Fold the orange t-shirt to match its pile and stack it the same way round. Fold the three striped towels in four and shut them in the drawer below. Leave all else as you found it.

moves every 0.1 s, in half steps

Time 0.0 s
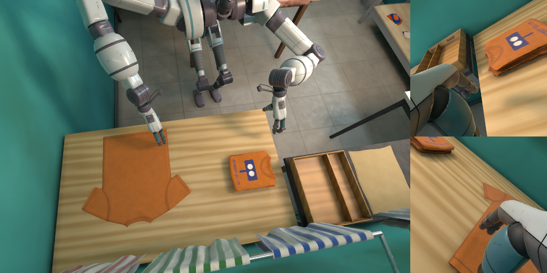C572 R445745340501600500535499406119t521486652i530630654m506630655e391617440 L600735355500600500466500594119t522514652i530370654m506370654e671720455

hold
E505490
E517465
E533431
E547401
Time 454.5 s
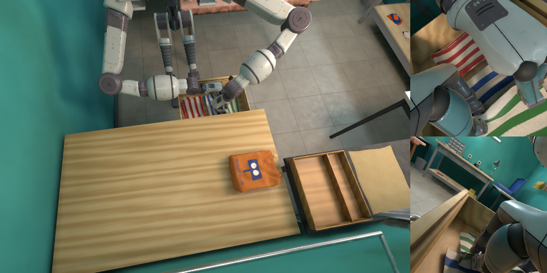C572 R535777423538592506591462515000t521543654i530561655m506561655e381718399 L540777395538592506591461515000t521459654i529438655m505439655e621669459

R497500501501500498500
R500500500 L500500500
hold
hold
hold
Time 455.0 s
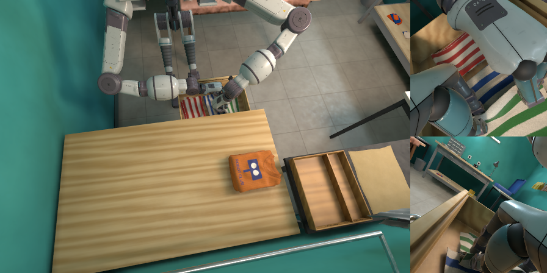C572 R535777423539592506591461515000t521543654i530561655m506561655e380718399 L540777395538592506591461515000t521459654i529438655m505439655e621670459

R498496499 L498498499
R494494498499500502500t501514496i499494498m500499498 L494494500t501486495i500506497m501501498
R492490500499500504500t501502498i500511502m499511500 L492492500499500502500t501497498i501492501m500489500
R492490500500500506500t500490499i500520501m500517500 L492490500498500506500t500508499i501482501m500476502
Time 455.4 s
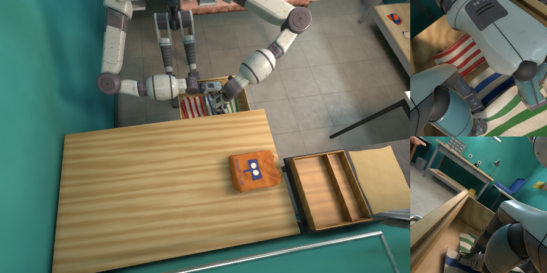C572 R534776422537593506591462515001t521545653i530565656m506567654e379718399 L539776395537593506591462515003t522457653i530434655m506433654e621669459

R492490498500500506500t501487500i500522500m500521501 L492490498498500508500t500512500i500478500m500482500
R494492498500500508500t500487501i500517498m500515500 L494492498498500506500i500483499m500486499
R494492498498500508500i500509499 L494492500500500506500i500492499
R494492500498500506500i500503500 L494492500500500506500m500497500
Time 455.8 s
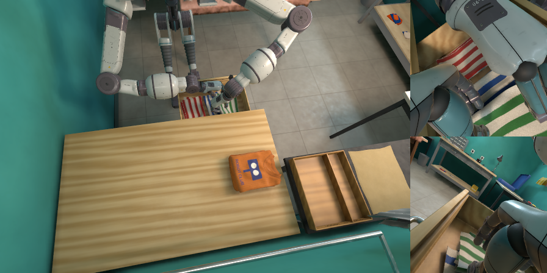C572 R533774422533594505593467515034t521531653i530585655m506585655e380716397 L537774395533594505593467515034t521469653i530415654m505415654e622669460

R494492500500500506500 L494492498500500508500
R496492501500500506500 L494492498498500508500
R496492499498500508500 L496492499498500506500e505492506
R496492499498500508500e507484485 L496492501498500506500
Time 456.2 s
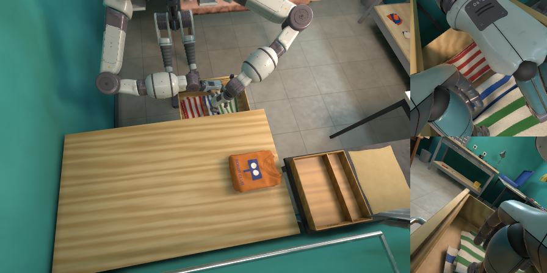C572 R531773422528596504595471515035t521530653i530586655m506585655e380714396 L536772394529596504594471515034t521469653i530415654m505415654e622669462

R496492499500500508500e509482486 L496492499500500506500
R496492499500500506500 L498494499500500508500
R498494499 L498496499
R498496499499500504500 L497498501499500504500
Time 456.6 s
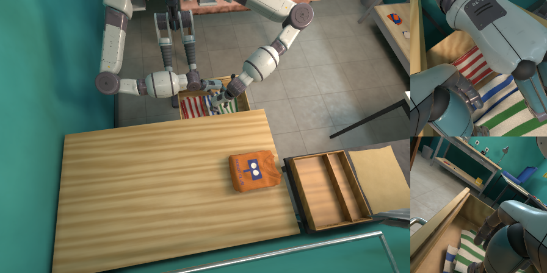C572 R531771422525597504596475515035t521530653i530586655m506585655e381712394 L535771394525597504596475516034t521469653i530415654m505415654e623668463

hold
hold
hold
R500482500499500504500t500503500i500498500 L502484501501500504500
R500464500500500508500t500507499i500496499m500498500 L504466501499500510500
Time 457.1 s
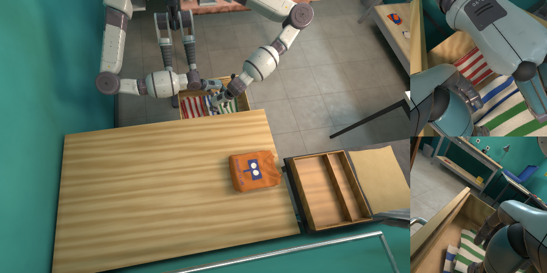C572 R530770422523597503596477515034t522531654i530585655m506585655e382711394 L535770394523597504596476516034t521469653i530415654m505415654e624668464

R502444501498500514500t500502500i500498500 L506448502498500514500
R499440502497500518500 L507442504497500516500
R500436500497498518500 L509438505497500518500
R496442499497496518500e533440462 L513438506499500516500
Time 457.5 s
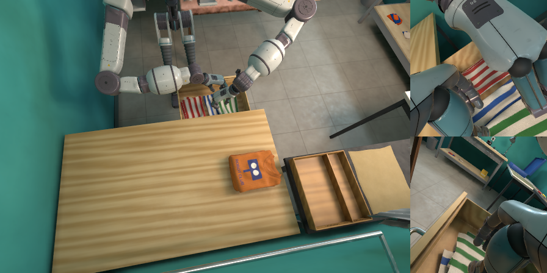C572 R530759422513599501598487516029t521533653i530583655m506584654e387703388 L536759395513599501598487516034t521469653i530415654m505415654e627665472

R494444506491488514500e528436463 L519440508500500515500
R488446513486480510500e525434466 L529438509499500510500
R485446522485474508500e521436471 L543438511500500508500
R482448530485472508500e520440475 L553438512500500508500
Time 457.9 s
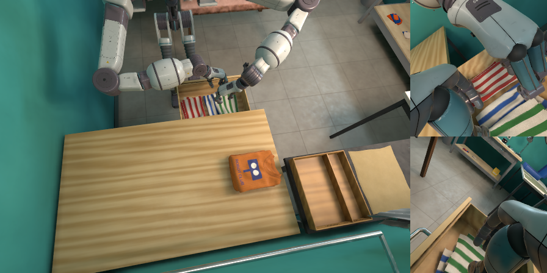C572 R527748424506600494596496528030t521533653i530583655m506583654e392690381 L541746396505600500599495516034t521469653i530415654m505415654e631661483

R481456534485474508500e524442478 L559444514500500508500
R481466536485474508500e525448480 L560452514500500508500
R482478536487474509500 L558460516500498508500
R486488538487472509500 L554468515500496506500
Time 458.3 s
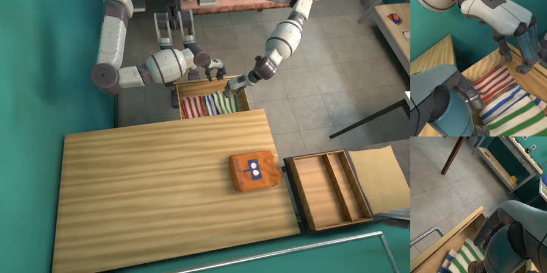C572 R523741431503599484589504545030t521533653i530583655m506583654e397680378 L552736400499600499599501516034t521469653i530415654m505415654e633657495

R489496536487472509500 L550474515499494502500
R489500536489472509500 L546478514498492499500
R489502536489474509500 L546480514498490499500
R489504536489474509500 L544480514498490499500
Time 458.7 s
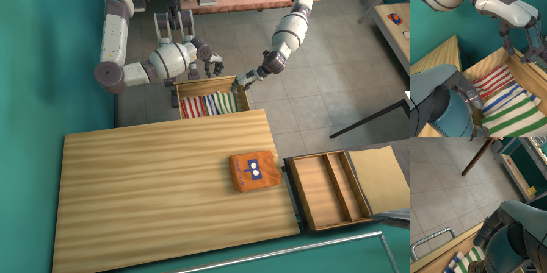C572 R521740437502597476579514560030t521533653i530583655m506583654e404675376 L562731403498600497598503521034t521469653i530415654m505415654e634654506

R488504538489472509500 L543482515499490497500
R488504538489472509500 L543484515497490497500
R490506541489472507500 L543484515496490499500
R490508541489472509500 L543486515496490499500
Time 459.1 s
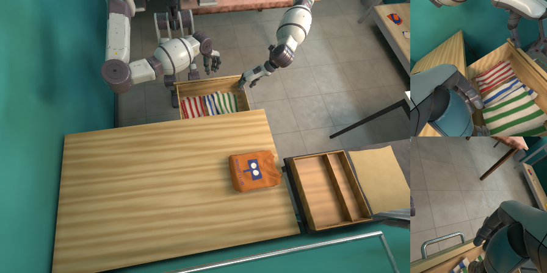C572 R518741445502595468565523573030t521533653i530583655m506583654e413671375 L571728406499600495596502528034t521469653i530415654m505415654e634652515

R490508539487472509500e555474498 L543486515498490499500
R491506535489474507500e552474499 L540488514498492499500
R494504521492484504500 L526492510498494499500
R498502508
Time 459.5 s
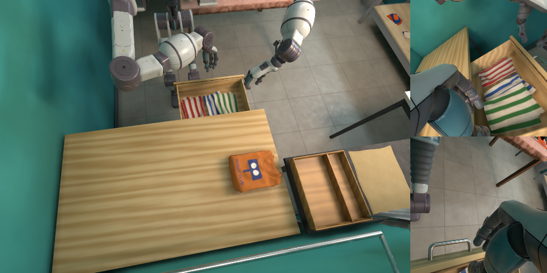C572 R517743451504592461550532580030t521533653i530583655m506584654e422667375 L578725408500600494594502533034t521469653i530415654m505415654e633651523

hold
hold
hold
R500502508499494504500t500501500i500499500m500499500 L508500502500498500500
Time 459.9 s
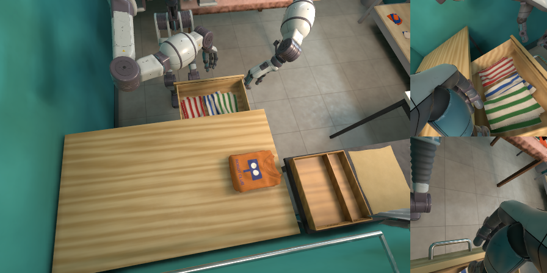C572 R517743451504592461550532580030t521533653i530583655m506583654e422667375 L578725408500600494594502534034t521469653i530415654m505415654e633651523

R497504516496488505500 L515500507498496499500
R495506522492482506500 L524498510497492501500
R493510523489480507500 L527498513497490501500
R492516525489476509500 L530496511496488501500
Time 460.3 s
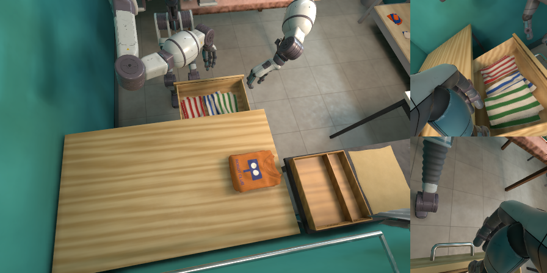C572 R516744455505590457540537584028t521534653i530582655m506583654e429665375 L582725410500600492592503538034t521469653i530415654m505415654e633650527

R495520524489476509500 L528496511496490501500
R495522522489476509500 L528496511496490501500
R496524520489478507500e542518513 L528498511496490499500e494502534
R497530518489478509500e535550517 L527498513496488499500
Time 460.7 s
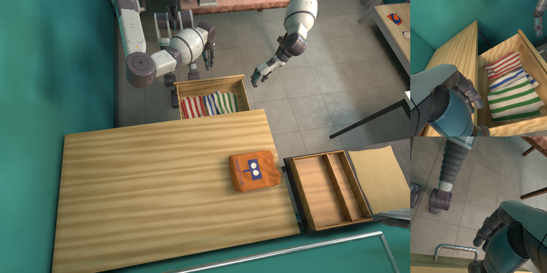C572 R515748459508587451523546586028t521534653i530582655m506583654e439665377 L588724412501599490589504545034t521469653i530415654m505415654e632649534

R495536517490478512500e530568520 L528496511496488501500
R497542518490478514500e533570523 L527496513497490501500
R497550516490478514500e532572526 L530496511497490501500
R497556516488478513500e529576530 L530496511496490501500
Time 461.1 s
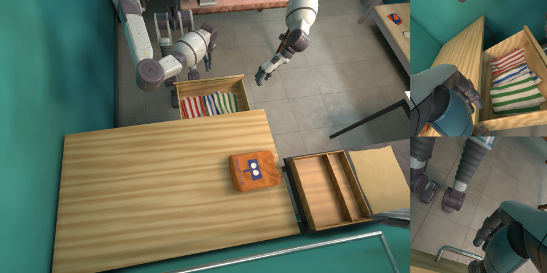C572 R514756462508584446506553584028t521534653i530582655m506583654e445679382 L594723414501599487586506551034t521469653i530415654m505415654e630649540

R498558514488480513500e524576530 L530498511496490499500
R498554512490480514500e519574533 L527498513496490499500
R498552506490482512500e510570530 L527498513496488501500
R500548494494488506500e488570526 L528496511496488501500
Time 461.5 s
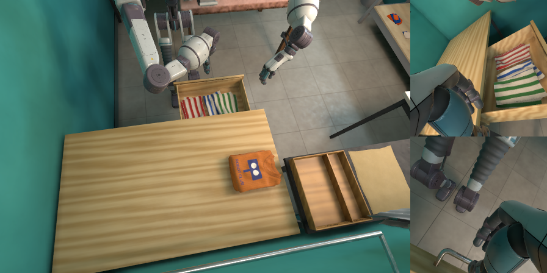C572 R514768464509581441489559580028t521534653i530582655m506583654e448693388 L600723417502599485582507557034t521469653i530415654m505415654e628648546

R503542482e467566519 L528496511497490501500
R503532476e460554513 L522498509498492499500
R503524478e470536510 L517500505498494499500
R502514486e482520505
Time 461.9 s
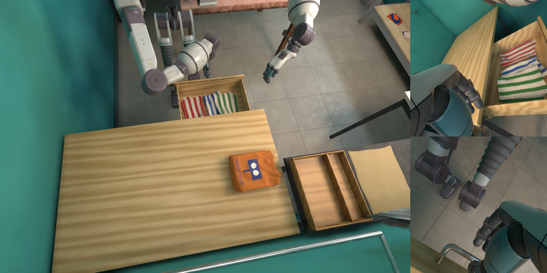C572 R514775460509580441487560579028t521534653i530582655m506583654e442704391 L604722418503598483578509562034t521469653i530415654m505415654e627648551

L504500501
R500500500
hold
hold
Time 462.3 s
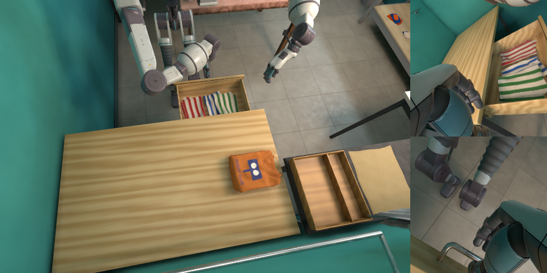C572 R514775459510580441488560579028t521534653i530582655m506583654e441705391 L605723418503598483578509562034t521469653i530415654m505415654e627648551

R501504496e492512504
R500510492e485524508
R501516490e479530512
R502516488e479528512
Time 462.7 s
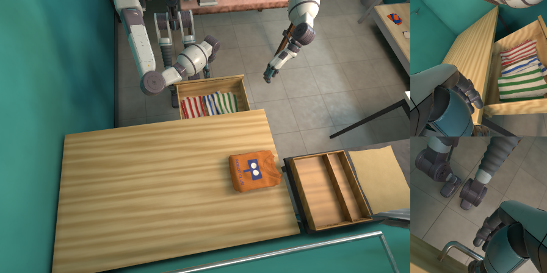C572 R515777458509580441488560579028t521534653i530582655m506583654e438709393 L605723418503598483578509562034t521469653i530415654m505415654e627648551

R504514489e485518508
R500514492
R500508494
hold
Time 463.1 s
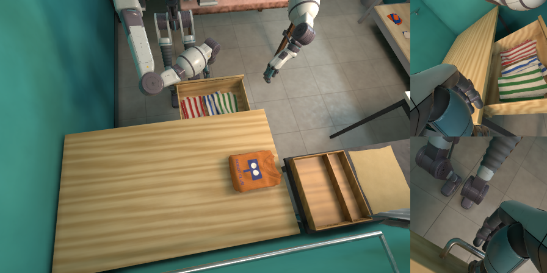C572 R515780456510580441488560579028t522534653i530582655m506583654e436712394 L605723418503598483578509562034t521469653i530415654m505415654e627648551

R501500498
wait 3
Rt500502500i500497500m500498500
Rt500505500i500494500m500495500
Rt500505500i500494500m500495500
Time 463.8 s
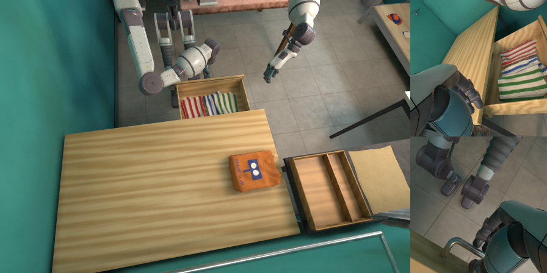C572 R515780456510580440488560579021t522537653i530578655m506579655e436711393 L605722418503598483578509562034t521469653i530415654m505415654e627648551

Rt500505500i500493500m500495500
Rt500505500i500493500m500495500
Rt500505500i500493500m500495500
Rt500505500i500493500m500495500
